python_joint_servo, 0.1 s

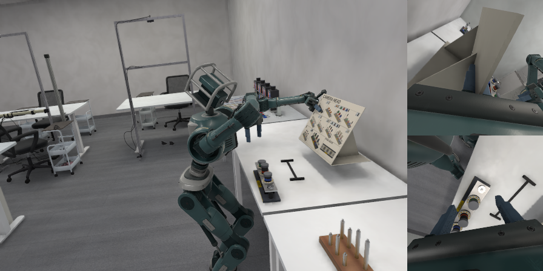R joints 128 23 -87 120 -51 87 -52, 263 -31 217, 1 1 -100, 53 85 1, 80. L joints 98 49 -92 55 -9 73 -50, 611 242 277, 23 -96 -14, -82 -27 51, 3. Torso joints 318. Base. Camera 460 -1490 747, -29 90 -32, 96 27 -11
right.servo_j([2.235, 0.405, -1.524, 2.091, -0.897, 1.527, -0.900])
right.gripper.move(0.080)
left.servo_j([1.708, 0.859, -1.600, 0.956, -0.156, 1.266, -0.869])
left.gripper.move(0.003)
torso.move(0.318)
base.move(0.000, 0.000, 0.000)

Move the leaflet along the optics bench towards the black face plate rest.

right.servo_j([2.236, 0.405, -1.524, 2.091, -0.897, 1.526, -0.899])
left.servo_j([1.643, 0.876, -1.588, 0.984, -0.152, 1.246, -0.924])
left.gripper.move(0.000)
